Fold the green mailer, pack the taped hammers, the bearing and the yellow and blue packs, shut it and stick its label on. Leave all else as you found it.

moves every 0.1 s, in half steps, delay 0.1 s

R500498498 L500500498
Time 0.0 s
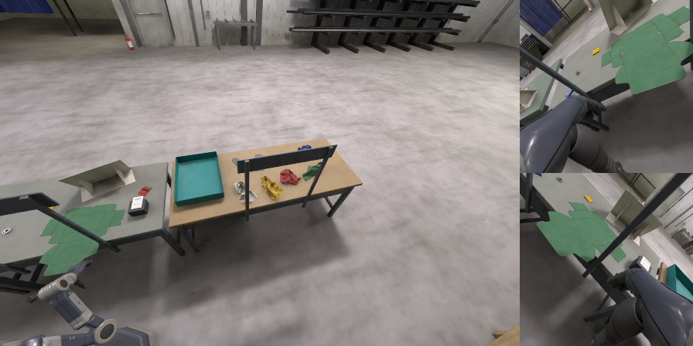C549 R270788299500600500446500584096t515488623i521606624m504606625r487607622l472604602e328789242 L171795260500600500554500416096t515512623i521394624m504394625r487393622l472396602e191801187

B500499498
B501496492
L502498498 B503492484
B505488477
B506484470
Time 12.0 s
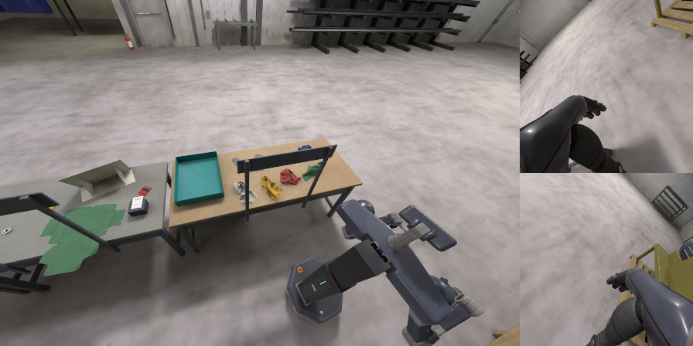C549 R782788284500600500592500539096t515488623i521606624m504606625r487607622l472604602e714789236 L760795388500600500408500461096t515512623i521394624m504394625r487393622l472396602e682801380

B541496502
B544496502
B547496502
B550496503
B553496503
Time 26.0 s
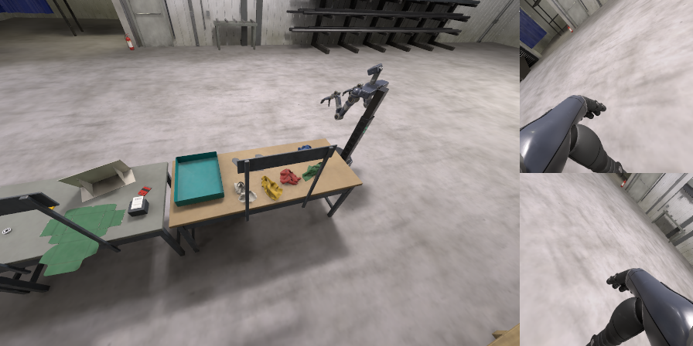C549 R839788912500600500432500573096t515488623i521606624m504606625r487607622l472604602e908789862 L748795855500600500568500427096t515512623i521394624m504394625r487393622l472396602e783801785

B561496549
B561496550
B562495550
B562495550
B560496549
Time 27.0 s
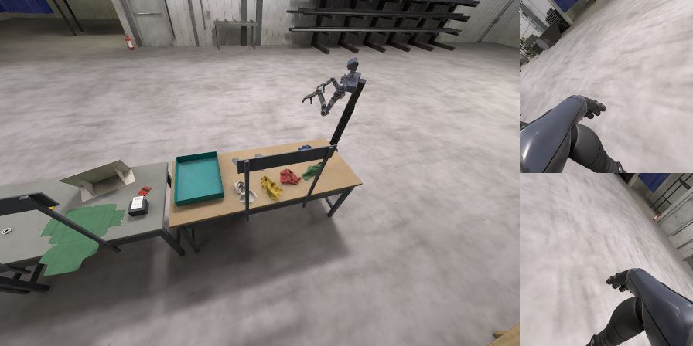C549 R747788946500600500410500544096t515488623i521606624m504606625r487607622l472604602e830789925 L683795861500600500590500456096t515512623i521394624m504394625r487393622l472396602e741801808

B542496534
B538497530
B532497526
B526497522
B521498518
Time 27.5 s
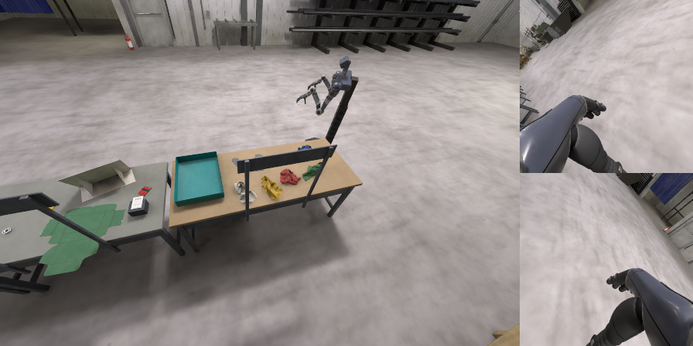C549 R715788950500600500406500533096t515488623i521606624m504606625r487607622l472604602e798789939 L662795857500600500594500467096t515512623i521394624m504394625r487393622l472396602e725801812

B516499512
B509499507
hold
hold
hold
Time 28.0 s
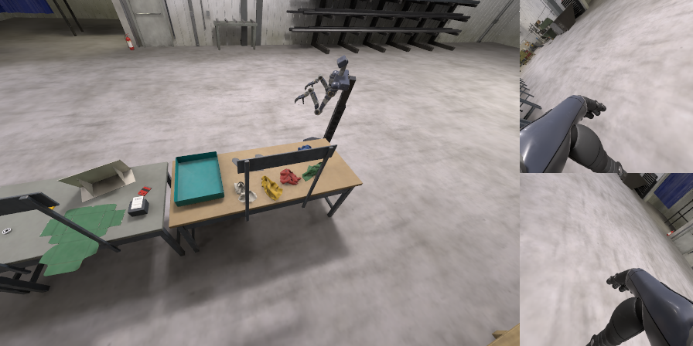C549 R707788950500600500405500530096t515488623i521606624m504606625r487607622l472604602e788789943 L656795856500600500595500470096t515512623i521394624m504394625r487393622l472396602e720801813

hold
hold
hold
hold
L503498497
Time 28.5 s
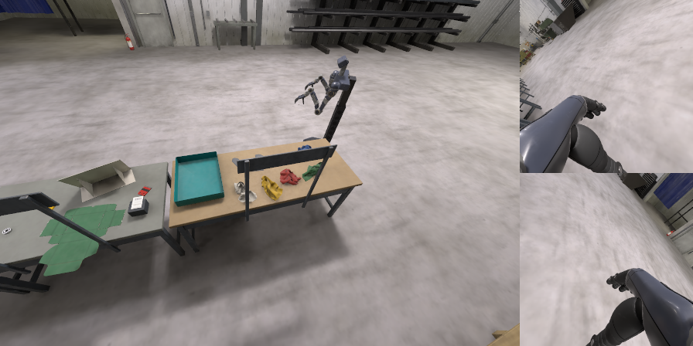C549 R707788950500600500405500530096t515488623i521606624m504606625r487607622l472604602e788789943 L657795856500600500595500470096t515512623i521394624m504394625r487393622l472396602e720801813

hold
hold
hold
B504500502
B509500505
B516500508
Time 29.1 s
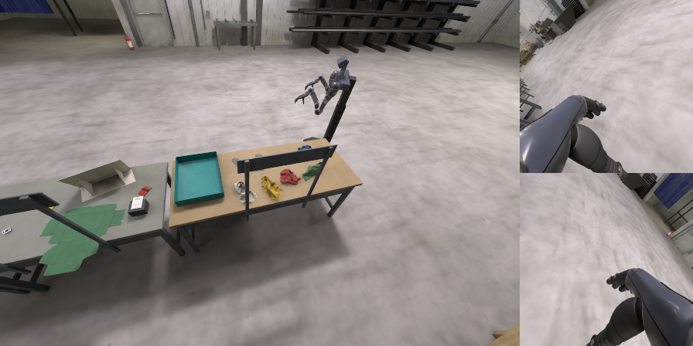C549 R707787950500600500405500530096t515488623i521606624m504606625r487607622l472604602e787789943 L657795856500600500596500470096t515512623i521394624m504394625r487393622l472396602e719801813

B522500511
B528501515
B533501518
B538501520
B542501523
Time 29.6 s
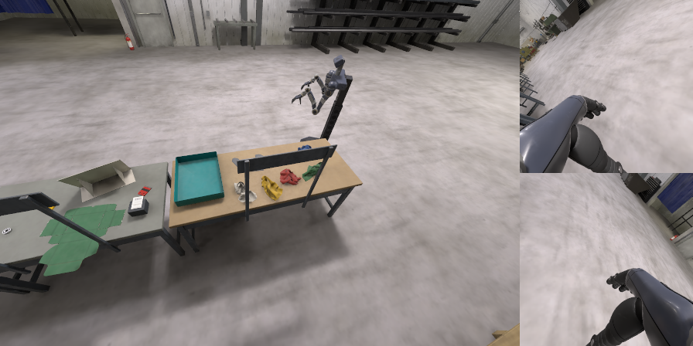C549 R689787950500600500403500525096t515488623i521606624m504606625r487607622l472604602e770789947 L643795854500600500597500475096t515512623i521394624m504394625r487393622l472396602e708801814

B546501525
B550501527
B554502529
B557502530
B559502531
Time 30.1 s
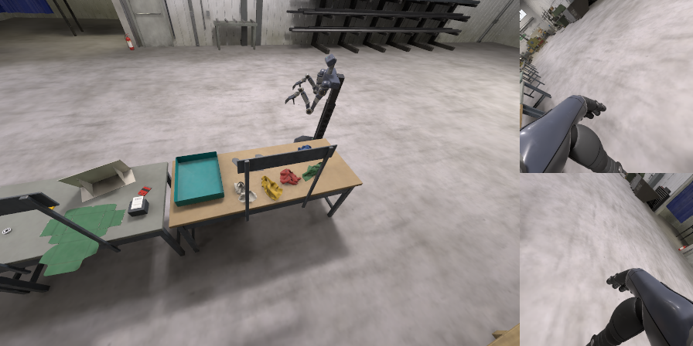C549 R653788948500600500401500515096t515488623i521606624m504606625r487607622l472604602e734789953 L618795847500600500599500485096t515512623i521394624m504394625r487393622l472396602e686801814

B560502532
B561502533
B562502533
B561502533
B560502532
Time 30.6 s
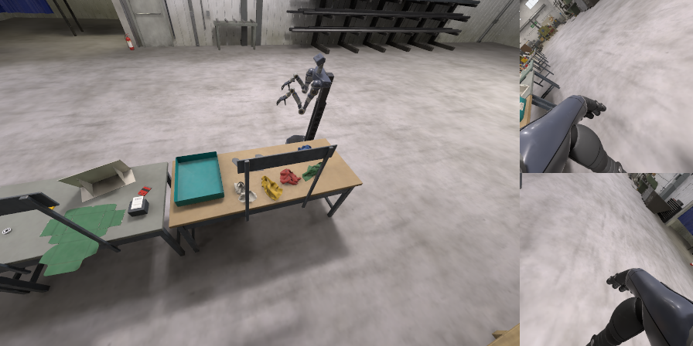C549 R609788940500600500400500503096t515488623i521606624m504606625r487607622l472604602e689789955 L586795836500600500600500497096t515512623i521394624m504394625r487393622l472396602e658801811

B559502531
B556502530
B553502529
B550502527
B547501525
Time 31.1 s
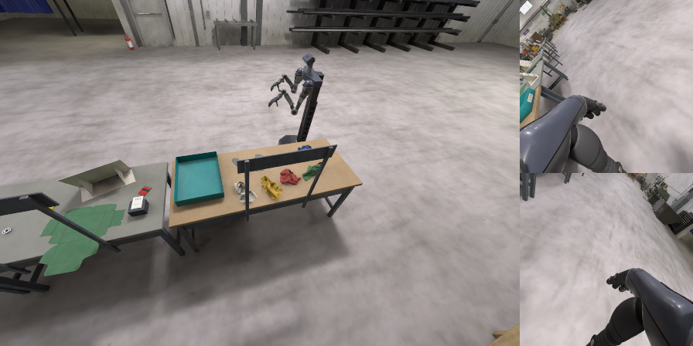C549 R571788928500600500400500492096t515488623i521606624m504606625r487607622l472604602e645789952 L560795823500600500600500508096t515512623i521394624m504394625r487393622l472396602e632801805

B542501522
B537501520
B532501517
B526500514
B520500511
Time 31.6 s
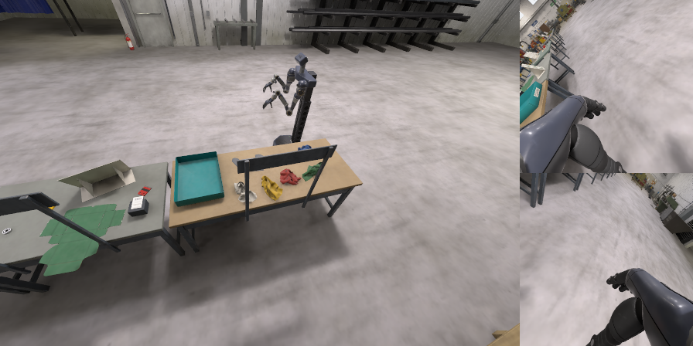C549 R540788915500600500401500483096t515488623i521606624m504606625r487607622l472604602e616789946 L539795809500600500598500517096t515512623i521394624m504394625r487393622l472396602e615801799

B515500508
B509500505
hold
B502500500
B505500500
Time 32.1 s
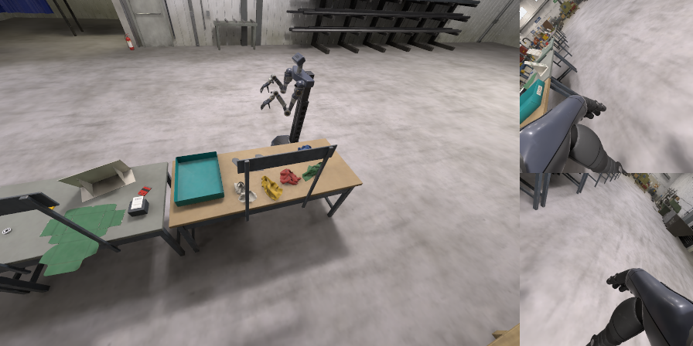C549 R531788911500600500402500480096t515488623i521606624m504606625r487607622l472604602e606789944 L533795805500600500598500520096t515512623i521394624m504394625r487393622l472396602e609801797

B508500500
B511500501
B515501501
B518501501
B520500502
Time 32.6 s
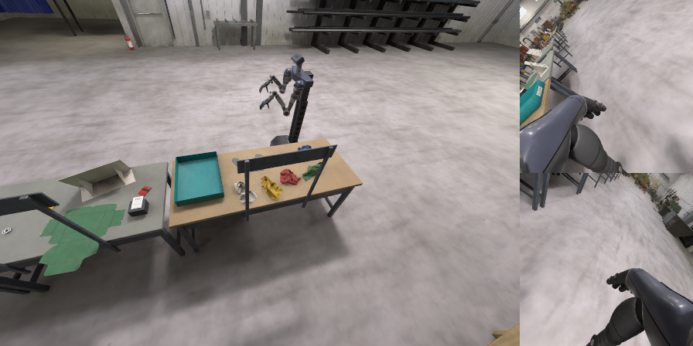C549 R527788910500600500402500480096t515488623i521606624m504606625r487607622l472604602e601789943 L528795803500600500598500520096t515512623i521394624m504394625r487393622l472396602e604801796

B523500502
B526501502
B529501502
B532501503
B535501503
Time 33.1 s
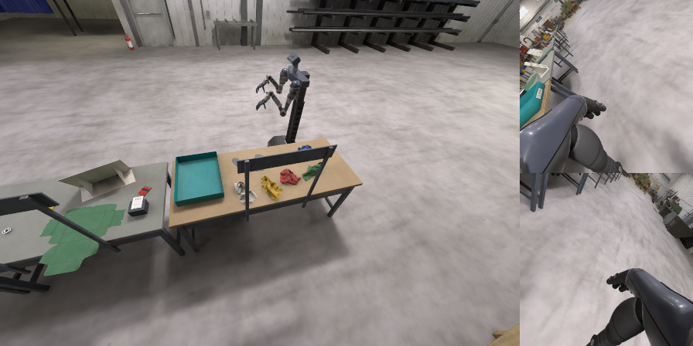C549 R513787906500600500402500479096t515488623i521606624m504606625r487607622l472604602e587789940 L516795800500600500598500521096t515512623i521394624m504394625r487393622l472396602e591801793

B537501503
B539501503
B542501504
B544501504
B546501504
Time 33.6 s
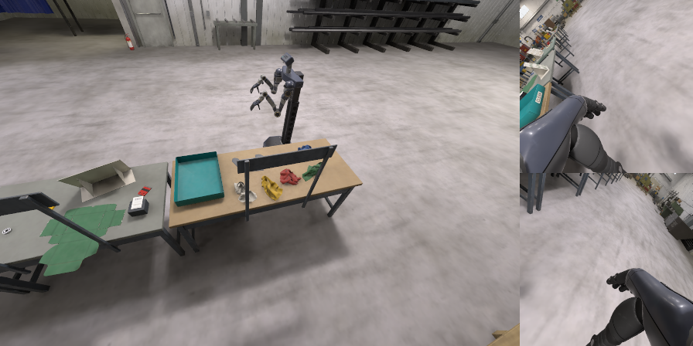C549 R492787900500600500402500478096t515488623i521606624m504606625r487607622l472604602e565789934 L496795793500600500598500522096t515512623i521394624m504394625r487393622l472396602e572801787

B549501504
B551501504
B553501504
B554501504
B556501505
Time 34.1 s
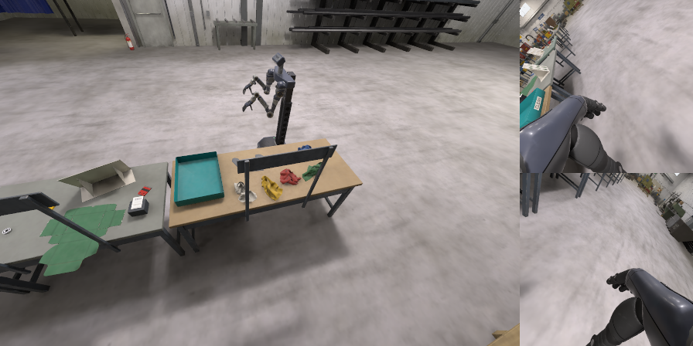C549 R465788891500600500403500477096t515488623i521606624m504606625r487607622l472604602e537789927 L470795785500600500597500524096t515512623i521394624m504394625r487393622l472396602e546801780

B557501505
B559502505
B560502505
B561501505
B562501505
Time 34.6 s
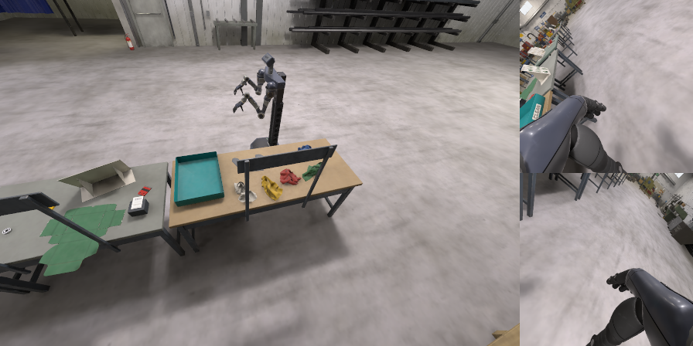C549 R433788881500600500403500475096t515488623i521606624m504606625r487607622l472604602e505789918 L440795774500600500597500525096t515512623i521394624m504394625r487393622l472396602e516801771

B563502505
B564502505
B564502505
B564501505
B565501505
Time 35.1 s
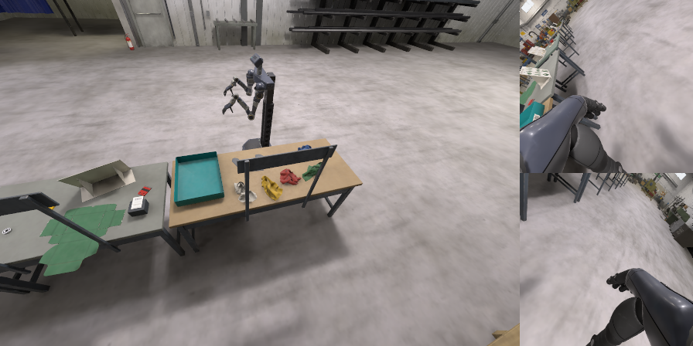C549 R401788870500600500404500473096t515488623i521606624m504606625r487607622l472604602e469789907 L411795764500600500596500527096t515512623i521394624m504394625r487393622l472396602e484801761

B565502506
B565502506
B564501505
B564501505
B564502505
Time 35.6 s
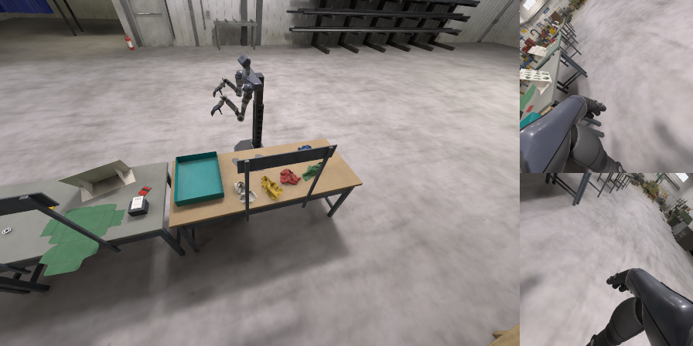C549 R362788855500600500404500471096t515488623i521606624m504606625r487607622l472604602e433789895 L374795749500600500596500529096t515512623i521394624m504394625r487393622l472396602e450801750

B563502505
B562502505
B561501505
B560501505
B559502505
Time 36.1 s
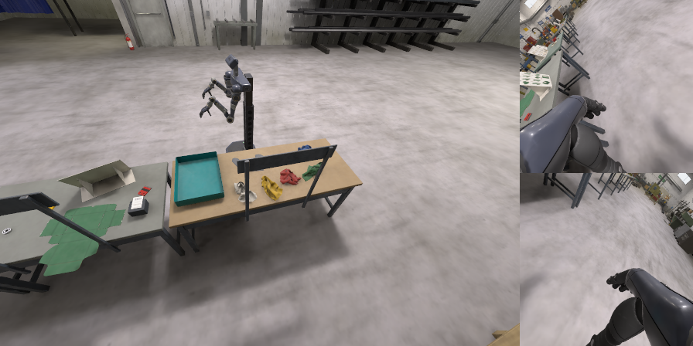C549 R329788842500600500405500469096t515488623i521606624m504606625r487607622l472604602e399789883 L342795736500600500595500531096t515512623i521394624m504394625r487393622l472396602e419801738

B557502505
B556501505
B554501505
B553501504
B551501504
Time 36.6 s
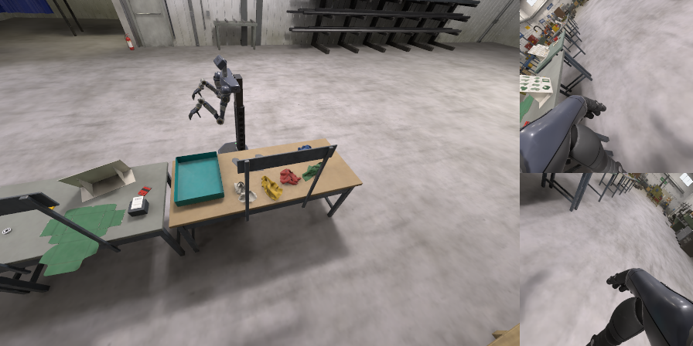C549 R298788829500600500406500467096t515488623i521606624m504606625r487607622l472604602e367789872 L314795724500600500594500533096t515512623i521394624m504394625r487393622l472396602e390801727

B548501504
B546501504
B544501503
B542501503
B540501503
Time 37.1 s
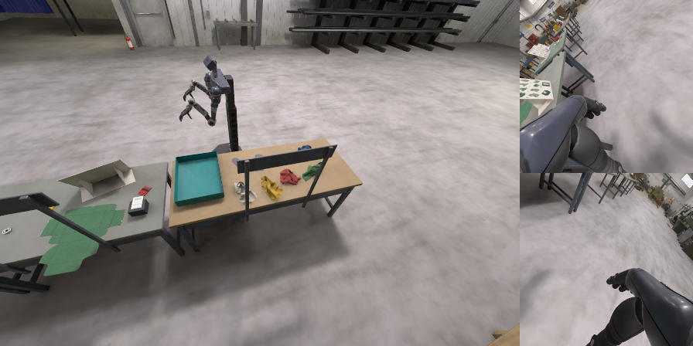C549 R273787818500600500406500466096t515488623i521606624m504606625r487607622l472604602e341789862 L290795713500600500594500534096t515512623i521394624m504394625r487393622l472396602e366801717

B537501503
B534501503
B531501503
B529501503
B526501502
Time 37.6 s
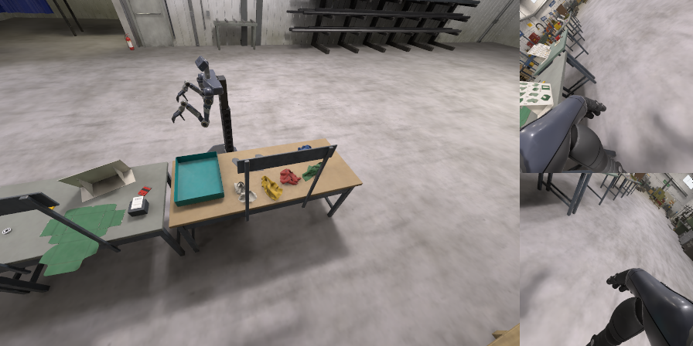C549 R253788809500600500406500465096t515488623i521606624m504606625r487607622l472604602e322789854 L272795704500600500594500535096t515512623i521394624m504394625r487393622l472396602e348801709

B523500502
B520500502
B518500501
B514500501
B511500501
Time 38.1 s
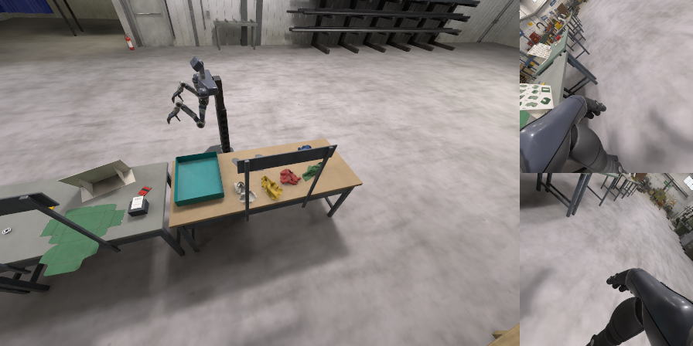C549 R242788804500600500407500464096t515488623i521606624m504606625r487607622l472604602e310789849 L261795699500600500593500536096t515512623i521394624m504394625r487393622l472396602e337801704

B508501501
B505501500
hold
B503498503
B507496507
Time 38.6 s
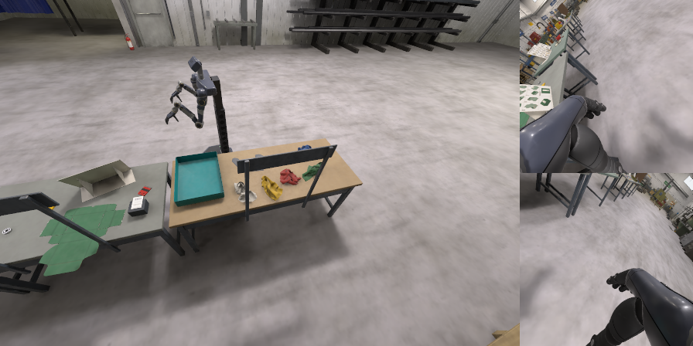C549 R238788802500600500407500464096t515488623i521606624m504606625r487607622l472604602e306789847 L258795697500600500593500536096t515512623i521394624m504394625r487393622l472396602e334801703

B511493512
B516490517
B521487523
B526485528
B530483532
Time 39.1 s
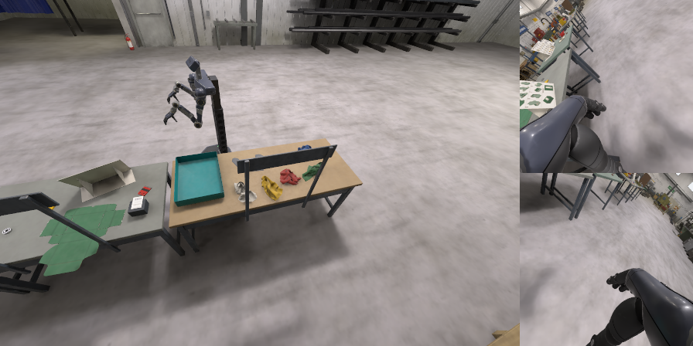C549 R228787797500600500409500459096t515488623i521606624m504606625r487607622l472604602e293789846 L253795693500600500591500541096t515512623i521394624m504394625r487393622l472396602e329801703

B534480536
B537478541
B541476545
B545474548
B549473552
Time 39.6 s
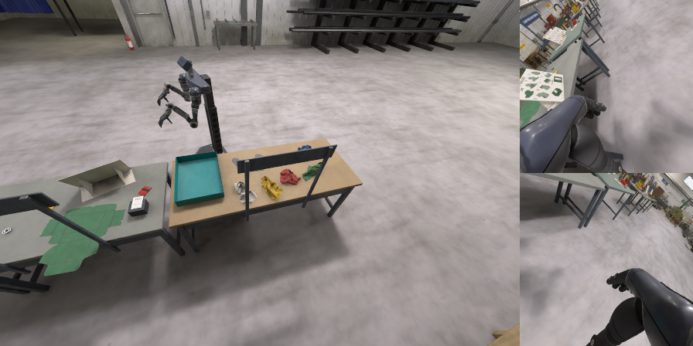C549 R202787781500600500416500446096t515488623i521606624m504606625r487607622l472604602e259789838 L242795682500600500584500554096t515512623i521394624m504394625r487393622l472396602e315801703

B552471555
B555470558
B557469561
B559468563
B560466564
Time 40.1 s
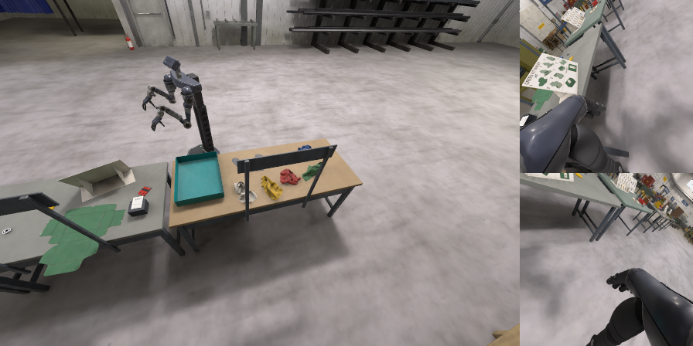C549 R168788750500600500430500429096t515488623i521606624m504606625r487607622l472604602e212789818 L228795662500600500570500571096t515512623i521394624m504394625r487393622l472396602e296801698

B562466566
B563466567
B564466568
B564465568
B564465568
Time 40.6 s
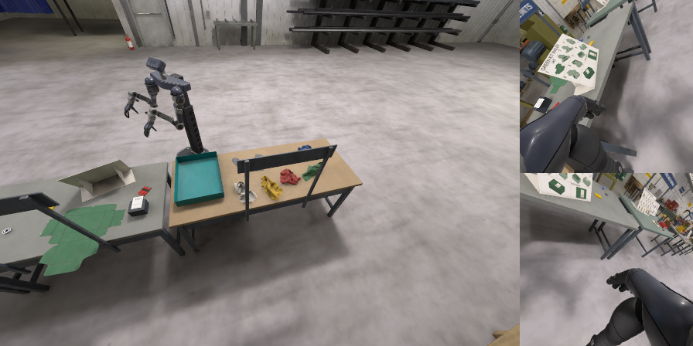C549 R138788706500600500450500414096t515488623i521606624m504606625r487607622l472604602e163789783 L219795636500600500550500587096t515512623i521394624m504394625r487393622l472396602e275801688

B563466567
B562466566
B561466565
B560467563
B558469561
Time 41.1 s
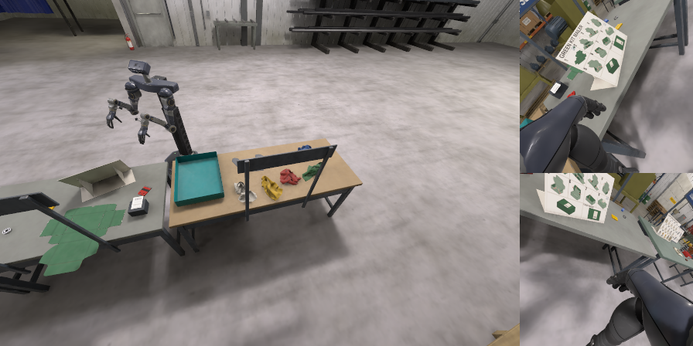C549 R120788654500600500474500404096t515488623i521606624m504606625r487607622l472604602e124789735 L216795608500600500526500596096t515512623i521394624m504394625r487393622l472396602e257801672

B555470559
B552471556
B549472553
B546474549
B543476546
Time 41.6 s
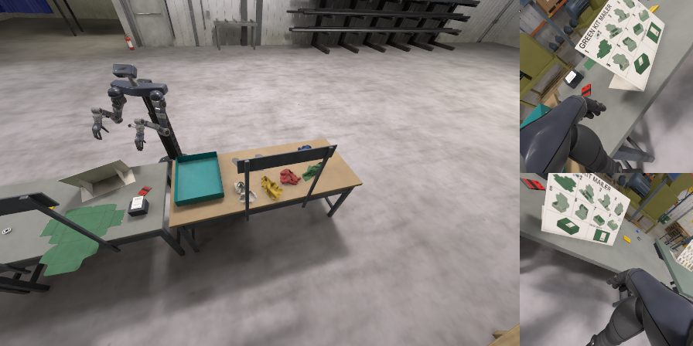C549 R116788607500600500496500400096t515488623i521606624m504606625r487607622l472604602e102789688 L220795583500600500504500600096t515512623i521394624m504394625r487393622l472396602e245801655

B539478542
B535479537
B530482533
B526485529
B522487524
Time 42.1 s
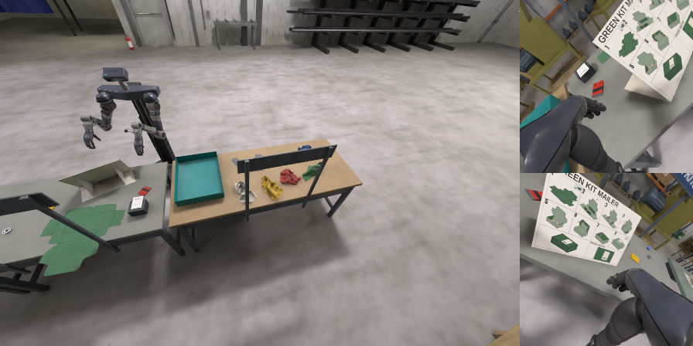C549 R119788575500600500511500401096t515488623i521606624m504606625r487607622l472604602e093789652 L225795567500600500489500599096t515512623i521394624m504394625r487393622l472396602e239801642

B517489519
B513492514
B508495508
B503498503
hold
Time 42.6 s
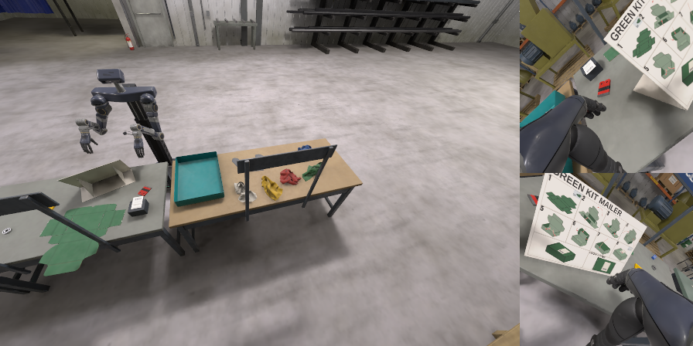C549 R122788561500600500518500402096t515488623i521606624m504606625r487607622l472604602e091789636 L228795560500600500482500598096t515512623i521394624m504394625r487393622l472396602e237801636

hold
hold
hold
hold
hold
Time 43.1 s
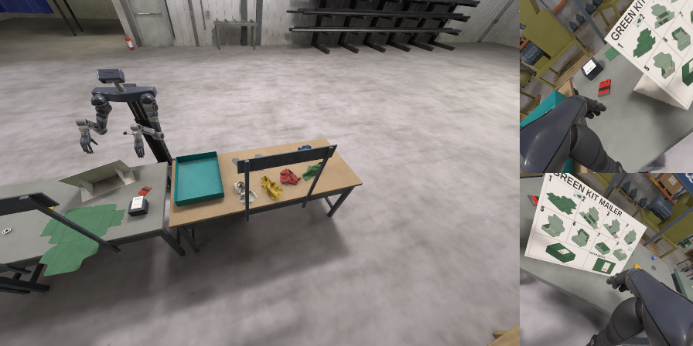C549 R122787561500600500518500402096t515488623i521606624m504606625r487607622l472604602e091789636 L229795561500600500482500598096t515512623i521394624m504394625r487393622l472396602e237801636

L502496502498502500500
L506492499
L509490496496504501500e513498493
L511490493496506501500e519498494
L512488491494508499500e519498494
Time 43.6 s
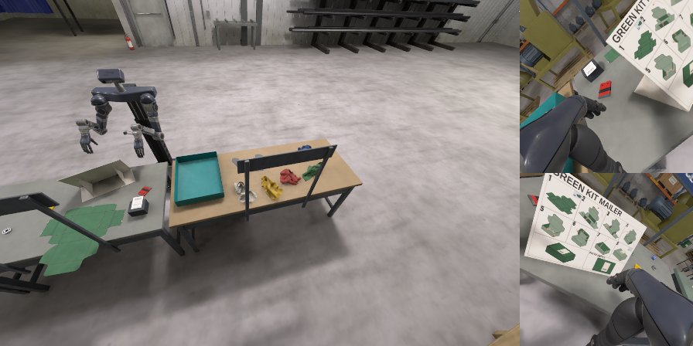C549 R122787561500600500518500402096t515488623i521606624m504606625r487607622l472604602e091789636 L229794559500600499484501599096t515512623i521394624m504394625r487393622l472396602e239801635

L514484491494510499500e523496493
L519482492494510499500e527496492
L521482491492512500500e531496493
L523482491491512498500e536496496
L525482492491512498500e538494497
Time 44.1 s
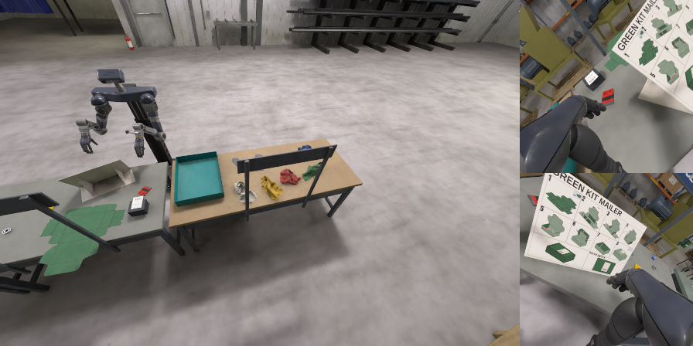C549 R122788561500600500518500402096t515488623i521606624m504606625r487607622l472604602e091789636 L233790556500600493494507600096t515512623i521394624m504394625r487393622l472396602e245800633

L528482496491514498500e541492501
L531484499493514497500e546492506
L533488503495514495500e549490509
L534492507495516495500e551492515
L535496510497516495500e550492521
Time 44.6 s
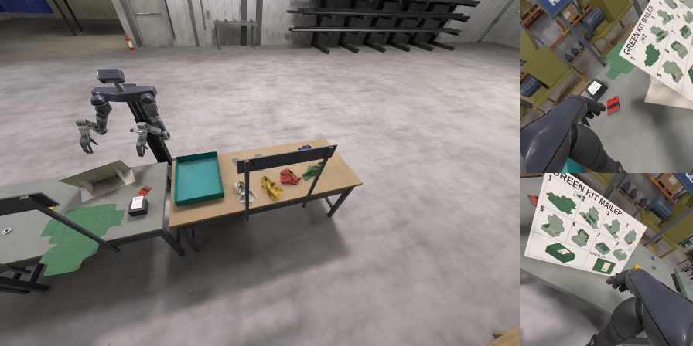C549 R122787561500600500518500402096t515488623i521606624m504606625r487607622l472604602e091789636 L241785554502599486507514599096t515512623i521394624m504394625r487393622l472396602e257798634

L534498515497514497500e549490526
L533502519499512496500e548490530
L532506523502512498500e545490535
L533510527502512498500e542488540
L529514530504512499500e538488543
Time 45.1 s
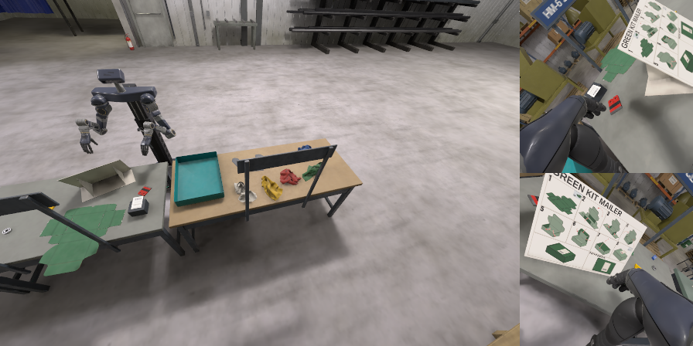C549 R122787561500600500518500402096t515488623i521606624m504606625r487607622l472604602e091789636 L250786558504599484521515597096t515512623i521394624m504394625r487393622l472396602e271795642

L526514533504510501500e535488543
L524516533504508501500e529488545
L522516532504508501500e524490544
L518514533505506503500e520490541
L513514532505506505500e515490540
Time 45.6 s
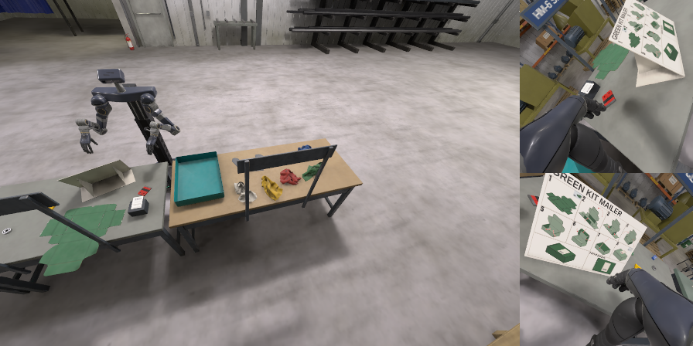C549 R122787561500600500518500402096t515488623i521606624m504606625r487607622l472604602e091789636 L258790566503599487530512595096t515512623i521394624m504394625r487393622l472396602e279792654

L513514528505504505500e512490536
L510512526505502503500e509492531
L507510523503502503500e506494527
L506508517503502503500e507494521
L503504514e505496513
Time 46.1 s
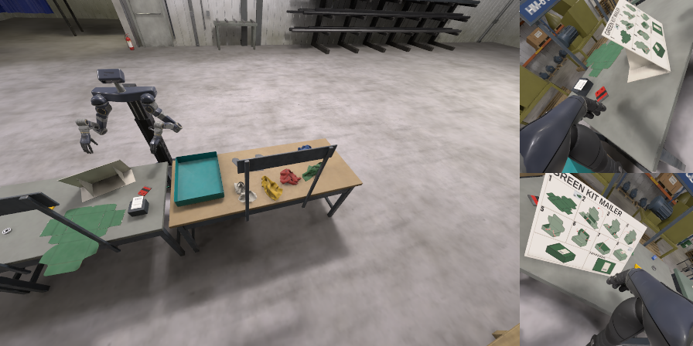C549 R122787561500600500518500402096t515488623i521606624m504606625r487607622l472604602e091789636 L261794574498600491533509594096t515512623i521394624m504394625r487393622l472396602e282790664

L502502508500502502500e502498508
L501500504
hold
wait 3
L499498504
hold
